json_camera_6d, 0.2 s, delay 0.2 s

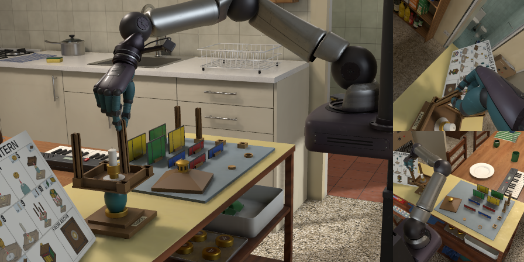R -171 -16 1354, 3 97 23, -40 22 -89, 2, tips 15 35 124, 16 60 125, 7 45 62, -10 42 56, -22 41 51. Base. Camera 1460, -3 -97 -26
{"arm": {"position": [-0.171, -0.016, 1.354], "rotation": [0.916, 0.071, -0.394, -0.400, 0.225, -0.889], "gripper": 0.002, "thumb": [0.015, 0.035, 0.124], "index": [0.016, 0.060, 0.125], "middle": [0.007, 0.045, 0.062], "ring": [-0.010, 0.042, 0.056], "little": [-0.022, 0.041, 0.051]}, "base": [0.000, 0.000, 0.000]}

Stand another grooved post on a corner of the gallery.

{"arm": {"position": [-0.173, -0.006, 1.340], "rotation": [0.923, 0.073, -0.378, -0.385, 0.216, -0.897], "gripper": 0.001, "thumb": [0.017, 0.047, 0.120], "index": [0.018, 0.047, 0.121], "middle": [0.007, 0.045, 0.062], "ring": [-0.011, 0.042, 0.056], "little": [-0.021, 0.041, 0.051]}, "base": [0.000, 0.000, 0.000]}
